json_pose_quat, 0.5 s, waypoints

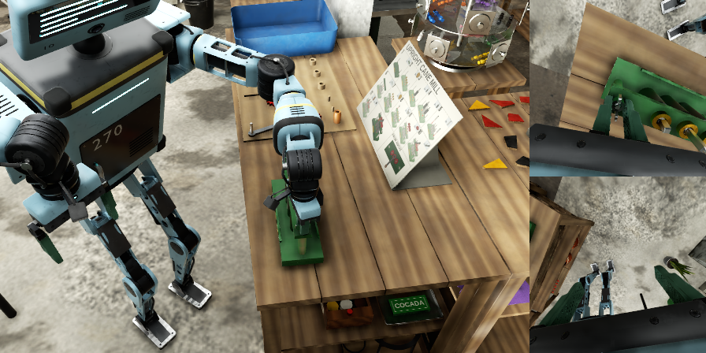R 408 -303 389, 0 0 -100, 0 -100 0, 110. L 603 106 139, 1 0 -100, -80 60 -1, 18. Base. Camera 981 -477 1012, -46 54 -71, 79 61 -4
{"right": {"position": [0.408, -0.303, 0.389], "rotation": [0.000, -1.000, 0.000, 0.000], "gripper": 0.110}, "left": {"position": [0.603, 0.106, 0.139], "rotation": [0.004, -0.445, 0.896, -0.001], "gripper": 0.018}, "base": [0.000, 0.000, 0.000]}

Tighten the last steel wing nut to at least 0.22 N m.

{"right": {"position": [0.408, -0.303, 0.390]}, "left": {"rotation": [0.002, 0.101, 0.995, 0.001], "gripper": 0.000}}
